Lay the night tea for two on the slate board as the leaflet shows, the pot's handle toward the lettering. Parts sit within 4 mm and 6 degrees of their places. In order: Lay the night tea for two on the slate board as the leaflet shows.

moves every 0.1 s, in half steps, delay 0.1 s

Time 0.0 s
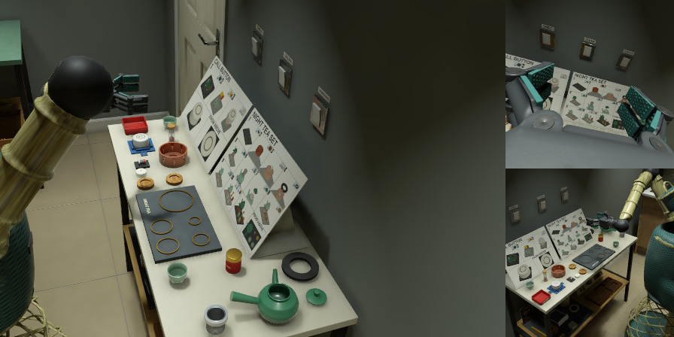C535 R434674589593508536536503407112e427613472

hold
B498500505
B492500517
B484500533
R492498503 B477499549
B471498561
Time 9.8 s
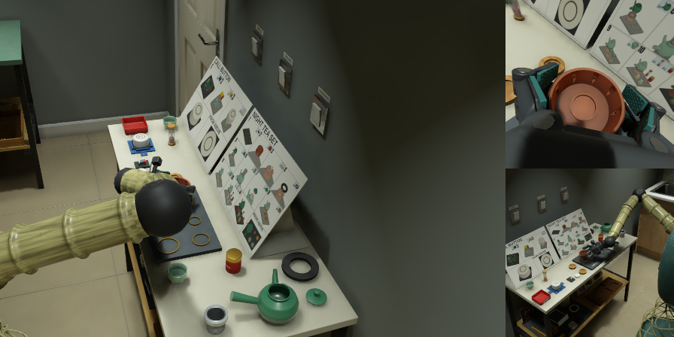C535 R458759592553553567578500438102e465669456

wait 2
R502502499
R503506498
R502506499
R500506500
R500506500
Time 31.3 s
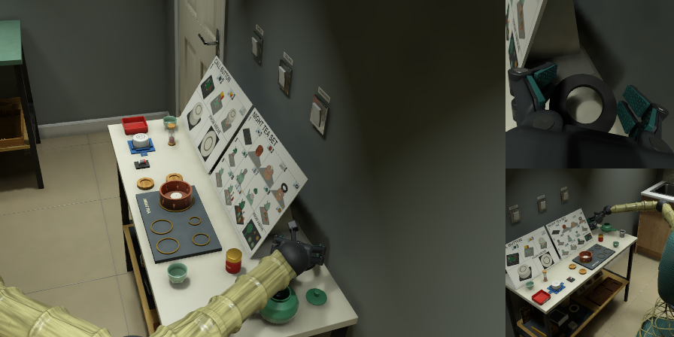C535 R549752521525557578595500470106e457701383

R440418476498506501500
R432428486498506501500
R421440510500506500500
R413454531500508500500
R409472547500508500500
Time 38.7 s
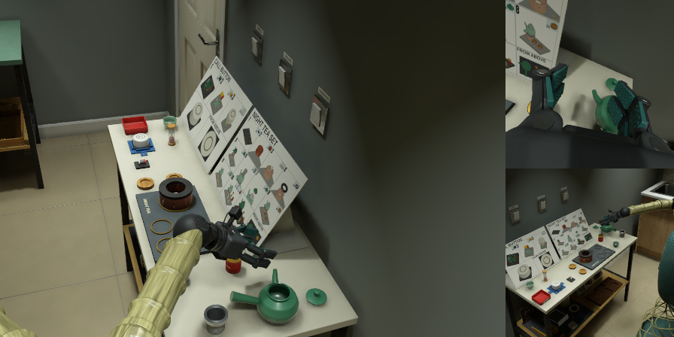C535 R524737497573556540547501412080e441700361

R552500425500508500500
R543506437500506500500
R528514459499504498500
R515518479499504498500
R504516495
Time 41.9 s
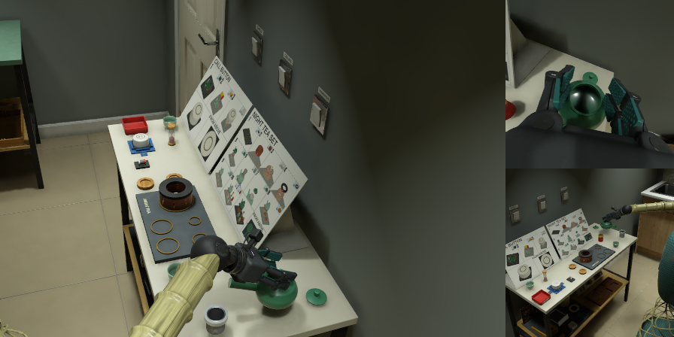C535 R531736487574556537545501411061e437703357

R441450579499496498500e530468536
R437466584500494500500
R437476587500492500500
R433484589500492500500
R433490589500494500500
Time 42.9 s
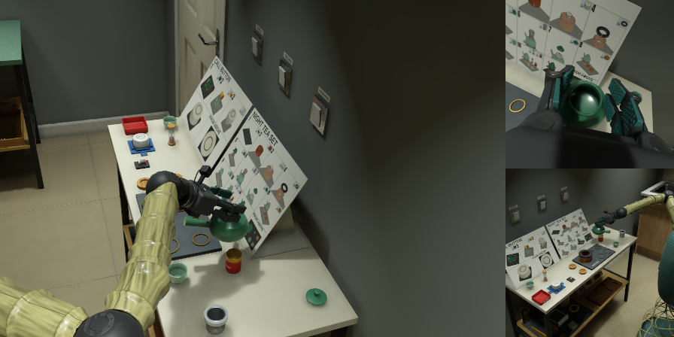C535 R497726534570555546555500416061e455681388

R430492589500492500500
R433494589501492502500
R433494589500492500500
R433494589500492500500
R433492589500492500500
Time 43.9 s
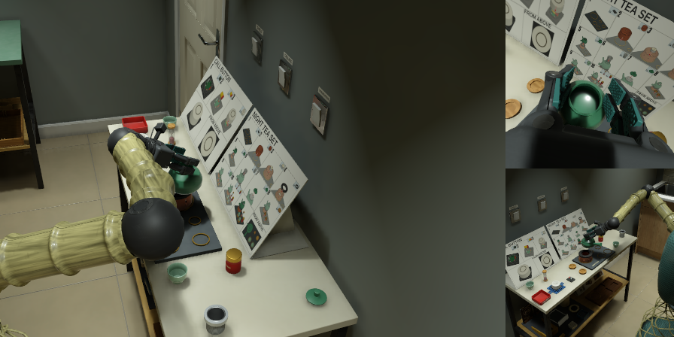C535 R462724582564556553564500423061e463664441

R463516547
R482520523
R493516507501498502500
R498512501
R500508500
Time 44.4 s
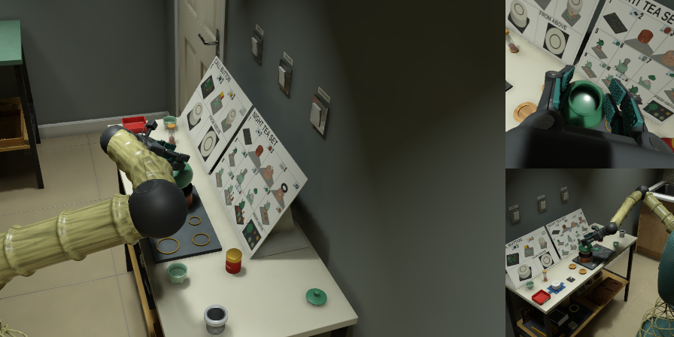C535 R457728589563555555565501424061e464665449

R500506500
hold
hold
R497498499
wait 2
R498502501
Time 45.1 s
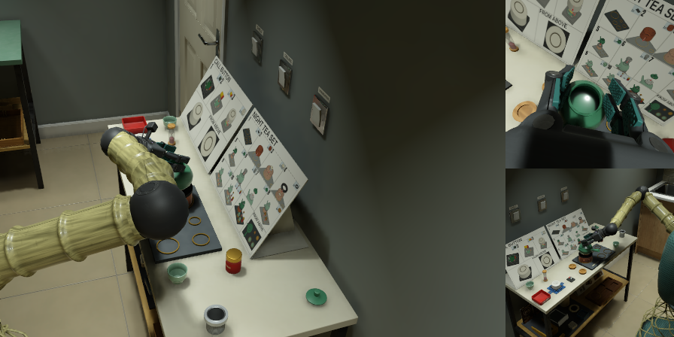C535 R457729589563555555565501424061e464665450

R498506501
R498508501
R498508501
R498508501
R500508500
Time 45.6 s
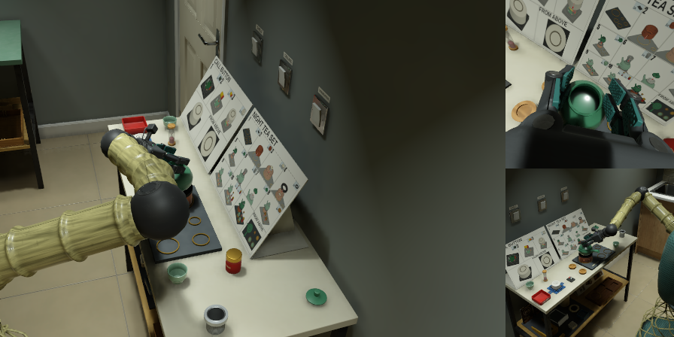C535 R457732589563555555565501424061e465666451

R499506498
R497504499
hold
R498502501
R500502500
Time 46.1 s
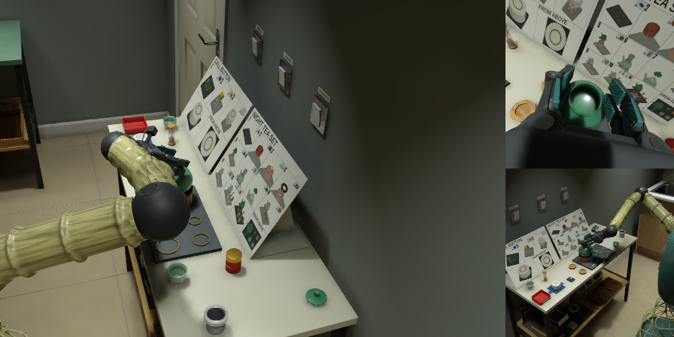C535 R457733589563555555565501424061e465667451

hold
R498498501
hold
hold
hold
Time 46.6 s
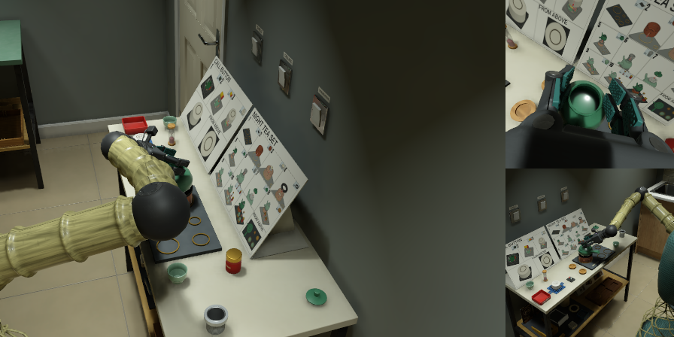C535 R457733589563555555565501424061e465667451

R500500500500500500513
hold
hold
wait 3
R500490500
R500478496
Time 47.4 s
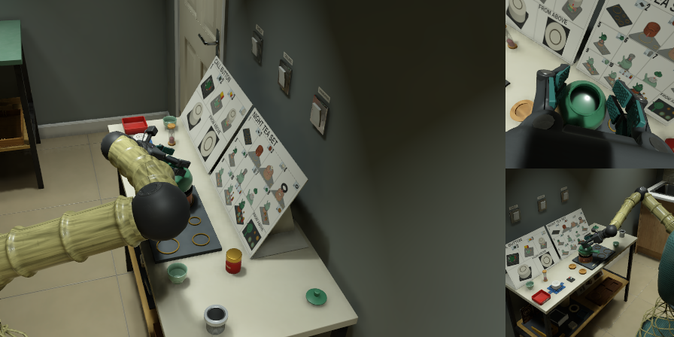C535 R457733589563555555565501424074e465667450

R504466481500502500500
R512460462500506500500
R521472432500508500500
R527488412498510501500
R532502400498512501500
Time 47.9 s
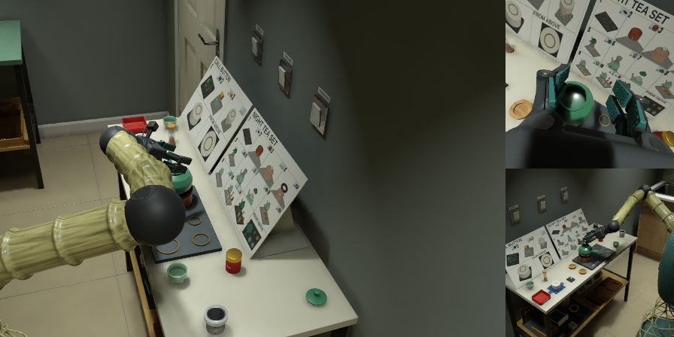C535 R460725578565555552562501422074e463664436

R532510400500512500500
R532514400500514500500
R533516399498516501500
R532516400498516501500
R533516402498516501500e486538410
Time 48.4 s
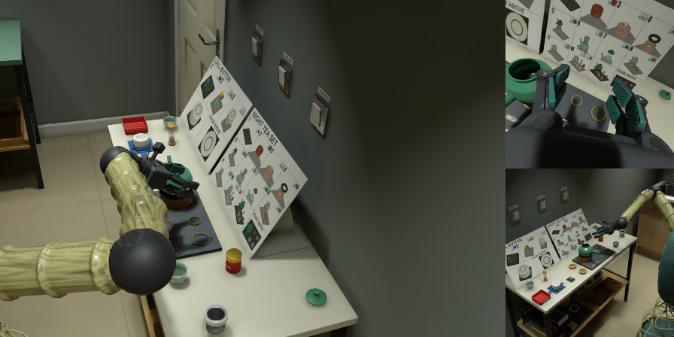C535 R469728551570556544552501415074e461670410

R532516400498516501500
R532518400498518501500
R532516400498518501500
R533516402498518501500
R533516399498518501500
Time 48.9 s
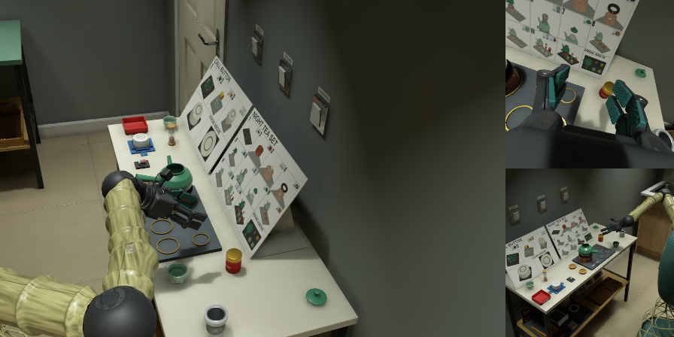C535 R477733523575557533539501408074e454682385

R532516400498518501500
R530516401498516501500
R531514403500516500500
R533514402500516500500
R532516400498514501500
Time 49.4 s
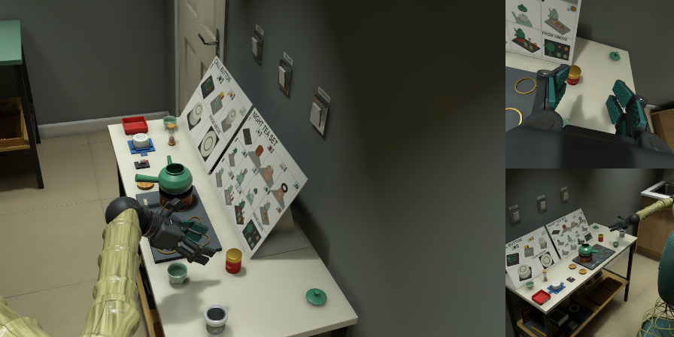C535 R486737496579558521525501403074e440698361

R530516401498514501500
R529518404500512500500
R526522417499510498500
R521526435499508498500
R513526461
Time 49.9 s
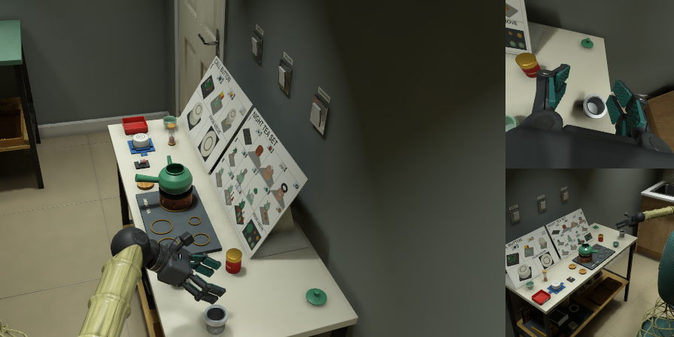C535 R493742471580558513515501401074e424717344

R506524480498504501500
R502518492
R500512500
R498508501
R498504501
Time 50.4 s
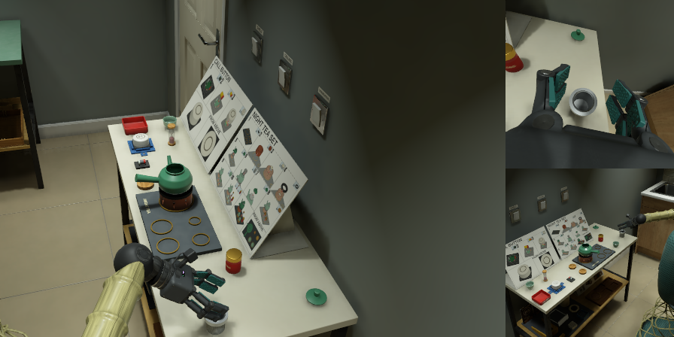C535 R495748466580559510513500401074e422719343

hold
hold
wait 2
R504514502
R507528503
R506530501
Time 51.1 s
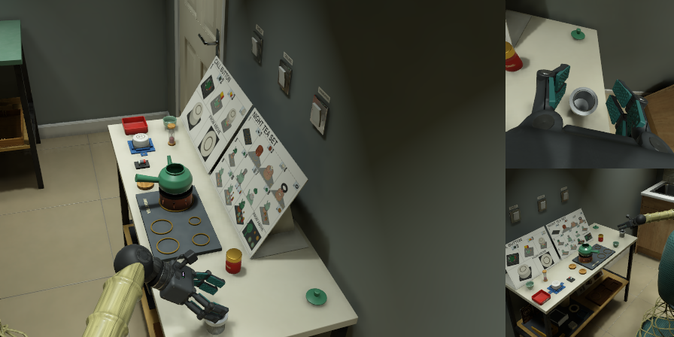C535 R495750466580559510512500401074e423719343

R500526500
R498518501
R498510501
R498504501
hold
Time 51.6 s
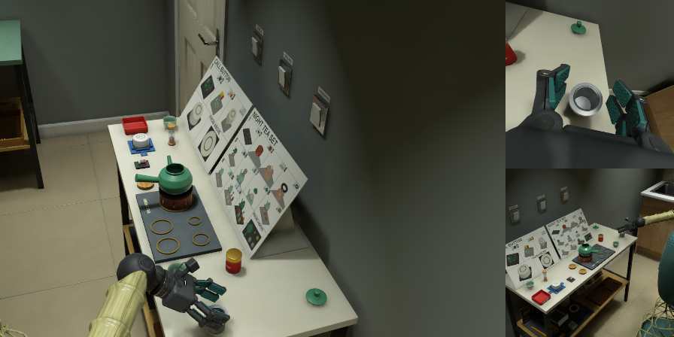C535 R496756466580559510513500401074e423719343

hold
R501500502500500500475
hold
hold
R498498501
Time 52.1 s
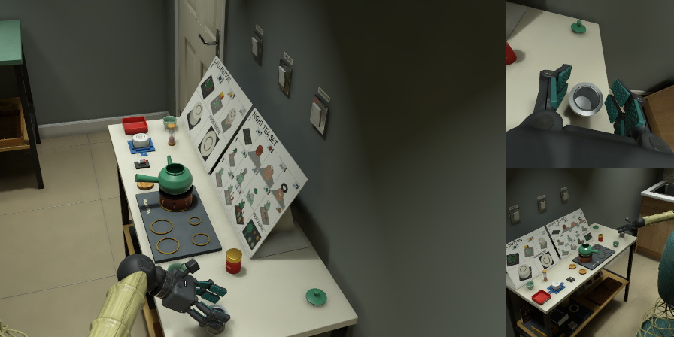C535 R496756466580559510513500401059e423719343

hold
hold
R498488501
R495474508500498500500
R489464531500494500500
R481458557500492500500
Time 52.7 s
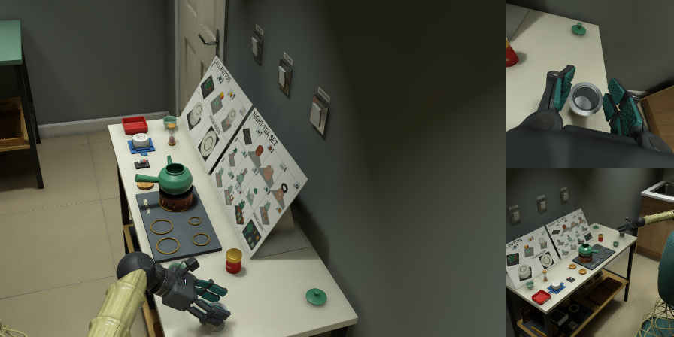C535 R495752468580559511514500401059e424717344

R476458579499490498500
R472462591499488498500
R468466596500484500500e559436564
R467466598501482502500e555440569
R467468598501482502500
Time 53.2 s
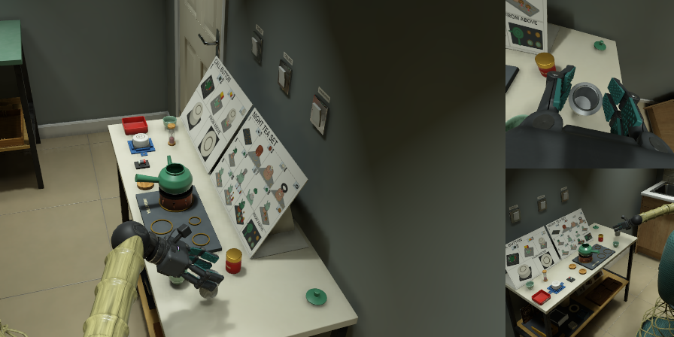C535 R488742490579559520525500403059e440700361

R469468597500480500500
R468468596500478500500
R466466597500478500500
R467466598500478500500
R467468598500478500500
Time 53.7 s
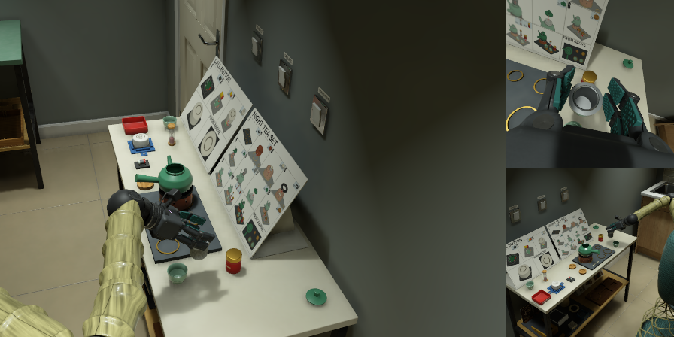C535 R480734517573559534542500409059e451683381

R468468596502478499500
R468468596502478499500e523460571
R467468598501478502500e522466573
R467468598500478500500
R469468597500478500500
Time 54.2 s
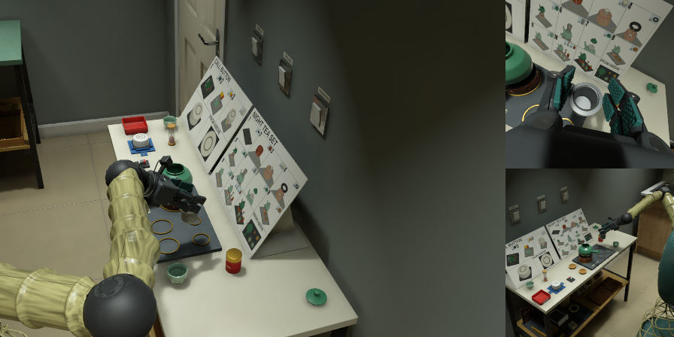C535 R471725544565559548559500419059e458671402

R468468596502478499500
R468466596502480499500
R468468596500482500500
R469470597500484500500
R469472597502484499500
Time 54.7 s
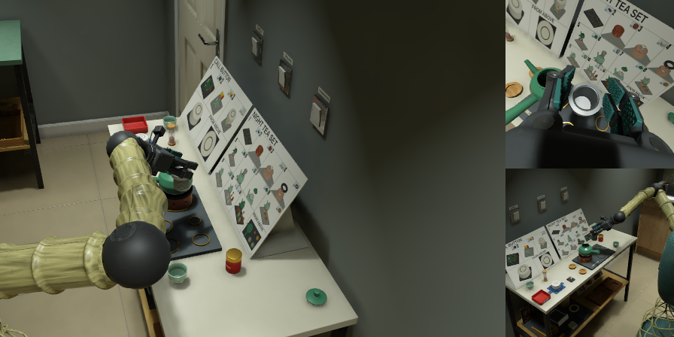C535 R463717570556559558572500431059e460660424

R473480585502488499500
R477490569501492502500e505494561
R485502545503494501500
R494512525502496499500
R498514508
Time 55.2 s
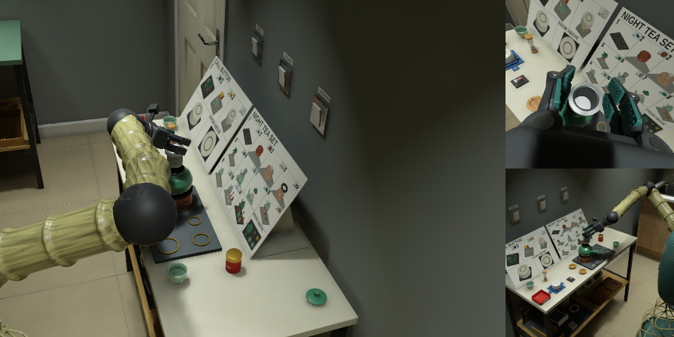C535 R457714589551559563578500438059e461658439

R499512503
R500508500
R500506500
hold
hold
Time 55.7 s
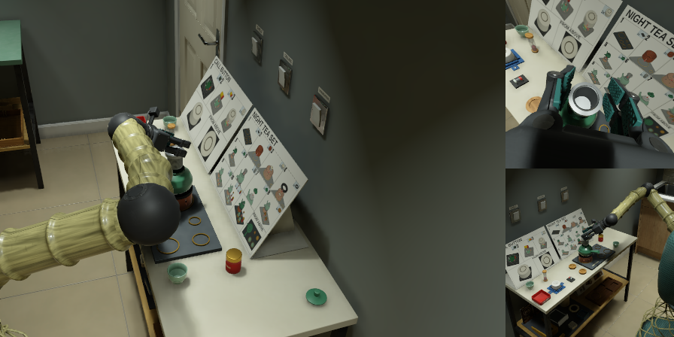C535 R457717589550558564578500438059e461659439

hold
R500506500
R500512500
R500522500
R500530500
R500534500
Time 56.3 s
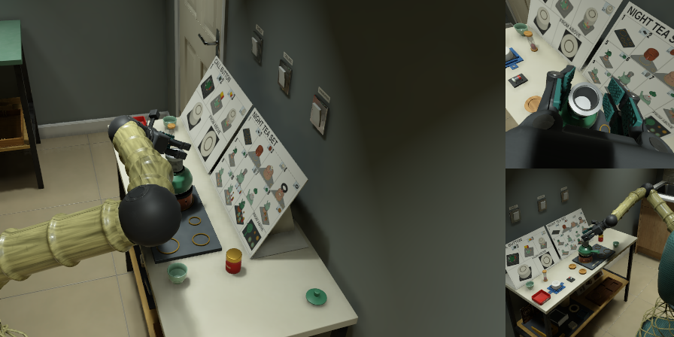C535 R457721589550558564578500438059e463662440

R498534501
R498528501
R498524501
R500518500
R500514500
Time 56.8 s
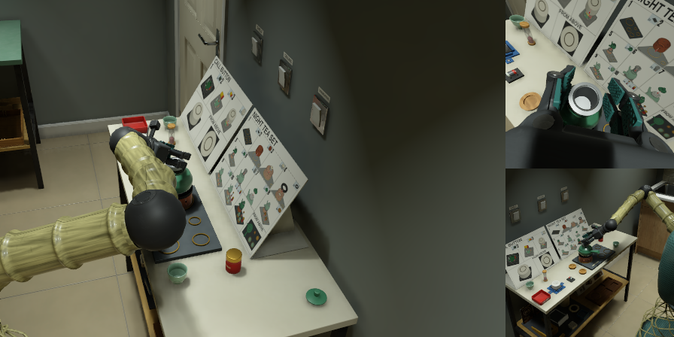C535 R457729589550558564578500438059e464665442

R500508500
R498506501
hold
hold
hold
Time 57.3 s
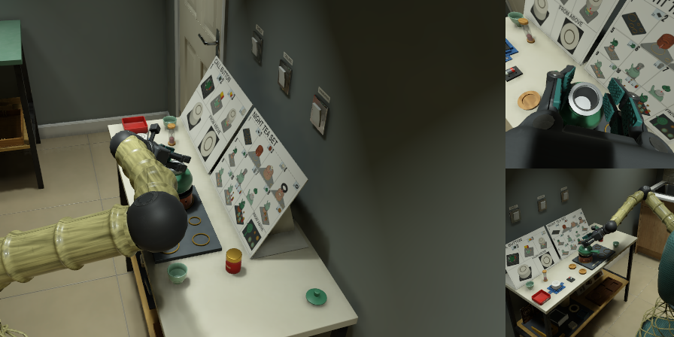C535 R457731589550558564578500438059e465666442

hold
R500500500
hold
hold
R500502500500500500513
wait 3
R500498500
hold
hold
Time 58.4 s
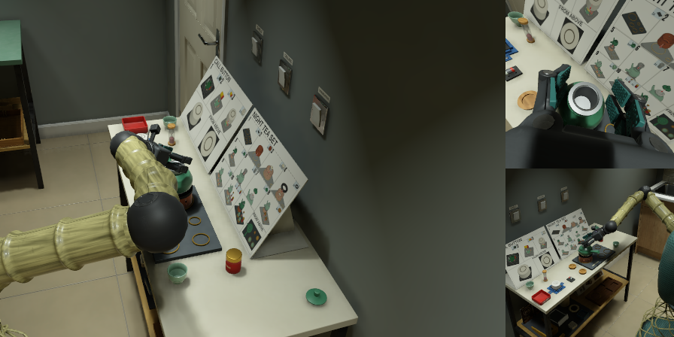C535 R457731589550558564578500438072e465666442

hold
R498488501
R502474499
R510462486500502500500
R521460470500504500500
R540474444500506500500
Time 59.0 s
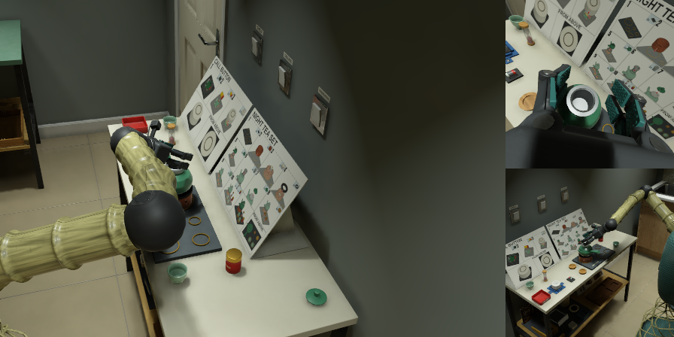C535 R459725587551558563578500437072e463663437

R556494424500510500497
R564510415502512499500
R563518413501514497495
R563522416499514498500e496538418
R564522417500516500494
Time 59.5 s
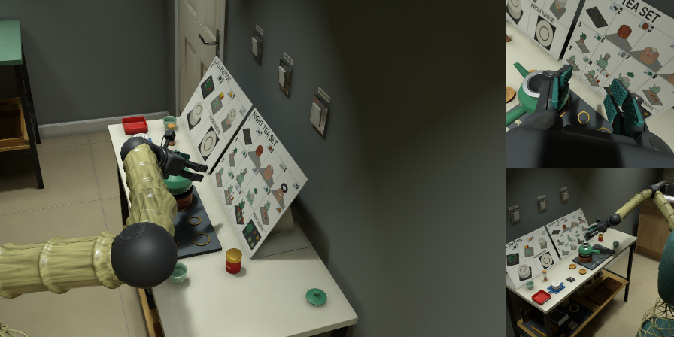C535 R474726566558557558571500430064e462670414

R567524418502516499500
R570524420501516497493
R573522424499518498500
R574522425500520500494
R577522428502520499500
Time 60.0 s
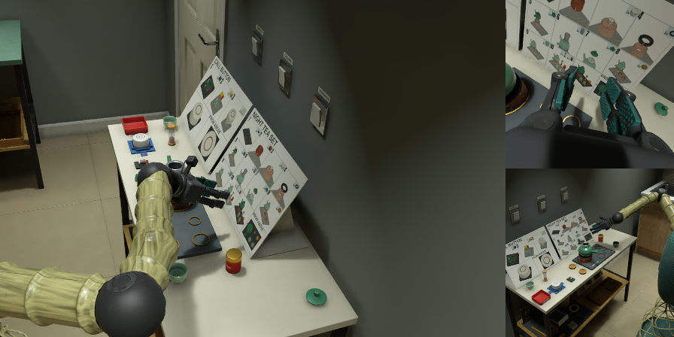C535 R493732544566557549560500420047e458680395

R580522428501518497495
R582520432499518498500
R583520436501518497500e490530466
R585520437501518497500e492530472
R588522437502518499500e493524478
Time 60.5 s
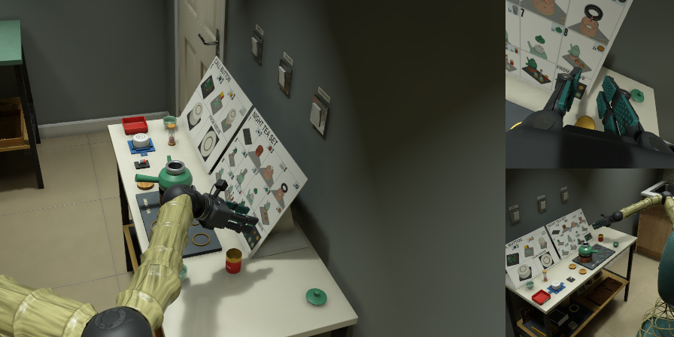C535 R516738525574555538546500411039e455688385

R589518442502518499500e496518486
R587518443501518497497e497516488
R588518445499516498500e498516489
R590518444500514500500
R590520444502514499500
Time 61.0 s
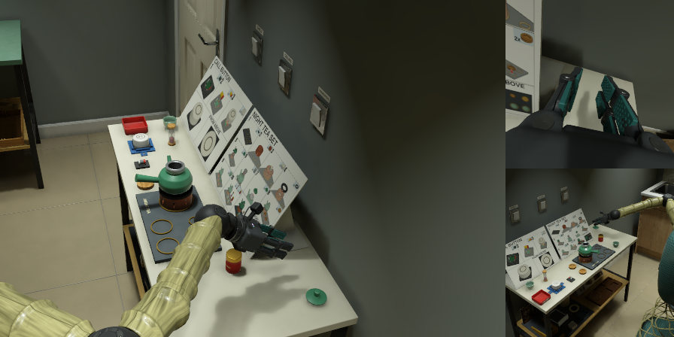C535 R540744508580555526531500405036e454692381

R586522446501512497500
R576526452499510498500
R563526461499508498500
R541526474
R520524487502502499500
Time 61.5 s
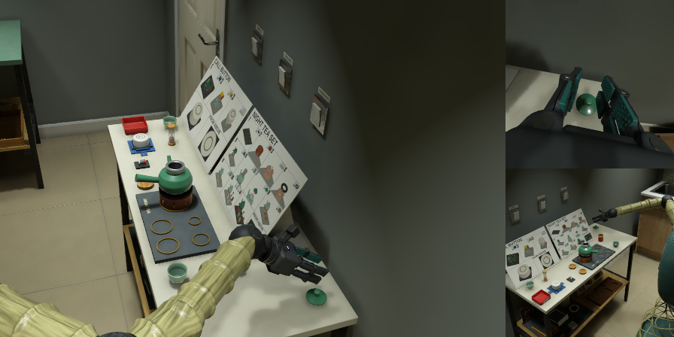C535 R561751495582554519522500402036e455695382

R508518497502502499500
R501512502
R497508502
R497506502
hold
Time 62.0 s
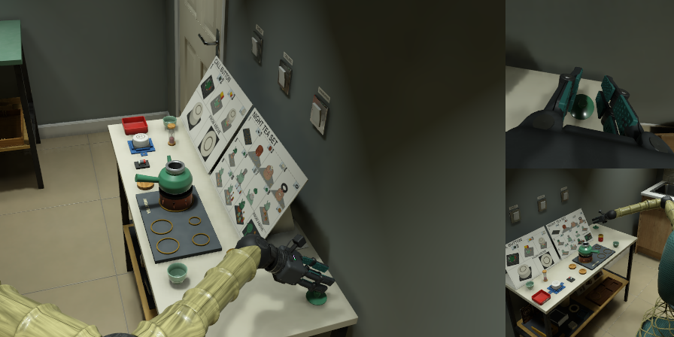C535 R563755494583553518521501402036e455696382

hold
hold
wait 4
R498496501
hold
hold
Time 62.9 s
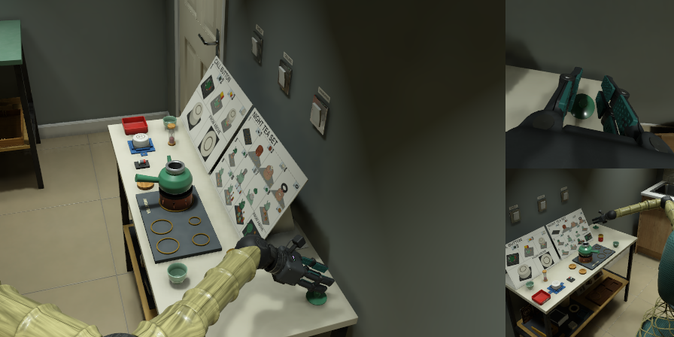C535 R562755494583553518521501402036e456696383

hold
R500514500
R502528499
R502530499
R500524500
R498518501
